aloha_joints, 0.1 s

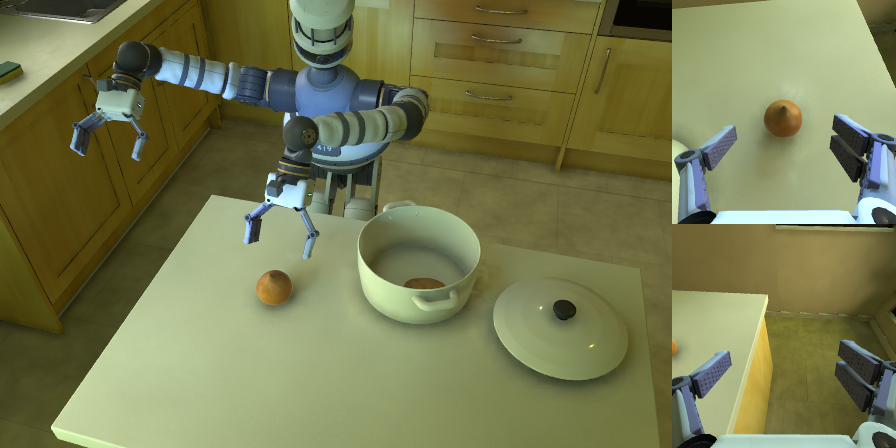R joints 155 58 78 92 -95 -66 -148, 569 -320 218, 83 5 -56, 7 -100 0, 120. L joints 136 13 83 56 -88 -76 -143, 633 77 107, 55 -7 -83, -13 -99 0, 111. Torso joints 387. Camera 1428 448 945, -71 -22 -67, -28 96 -2
[2.381, 0.219, 1.450, 0.976, -1.543, -1.321, -2.490, 0.92, 2.701, 1.020, 1.361, 1.603, -1.655, -1.155, -2.580, 1.00, 0.387]

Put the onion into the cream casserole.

[2.327, 0.193, 1.418, 0.931, -1.557, -1.257, -2.503, 0.92, 2.701, 1.020, 1.361, 1.603, -1.655, -1.155, -2.580, 1.00, 0.387]
